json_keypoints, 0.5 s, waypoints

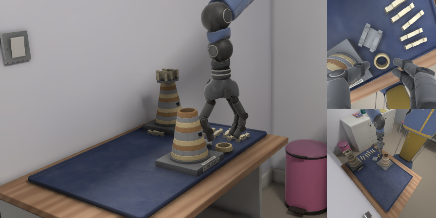R 595 -186 68, 0 0 -100, -58 -82 0, 61, tips 0 -43 176, 15 41 178, -15 41 178. Base. Camera -23 945 515, 58 -77 -27, -81 -58 -7
{"arm": {"points": [594.9, -185.8, 187.8, 618.2, -153.2, 67.7, 571.3, -219.3, 68.0], "thumb": [0.0, -42.5, 176.5], "index": [15.2, 40.9, 178.2], "middle": [-15.2, 41.1, 178.3]}, "base": [0.0, 0.0, 0.000]}

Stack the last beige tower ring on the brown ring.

{"arm": {"points": [594.0, -184.6, 154.7, 612.2, -159.1, 34.6, 575.3, -211.1, 34.8], "thumb": [0.0, -35.0, 176.5], "index": [15.2, 33.4, 178.2], "middle": [-15.2, 33.1, 178.3]}, "base": [0.2, 0.2, 0.000]}
